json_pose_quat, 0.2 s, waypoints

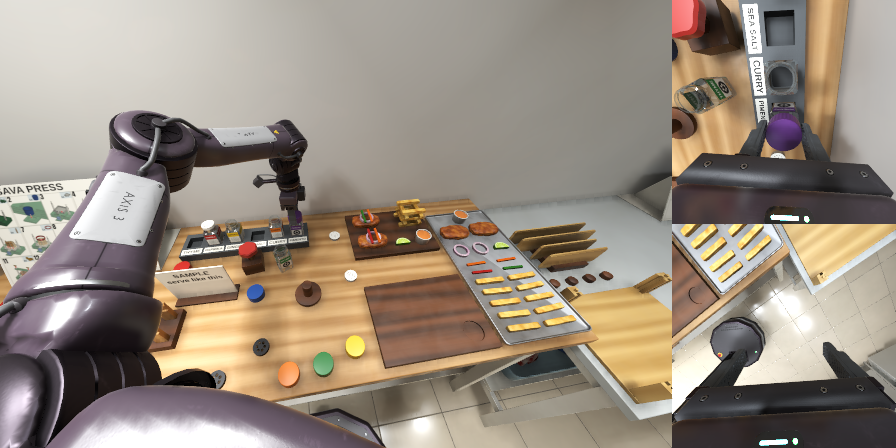R 362 -506 269, 0 0 -100, 0 -100 0, 110. L 609 354 105, 0 1 -100, 93 36 0, 47. Base. Head 20 44. Camera 132 28 619, 67 25 -70, 34 -94 0
{"right": {"position": [0.362, -0.506, 0.269], "rotation": [0.001, -1.000, 0.000, 0.001], "gripper": 0.110}, "left": {"position": [0.609, 0.354, 0.105], "rotation": [0.002, -0.564, -0.826, -0.002], "gripper": 0.047}, "base": [0.000, 0.000, 0.000], "head": [0.352, 0.775]}

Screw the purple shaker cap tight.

{"left": {"position": [0.609, 0.352, 0.103], "rotation": [0.002, -0.624, -0.781, -0.002], "gripper": 0.040}}
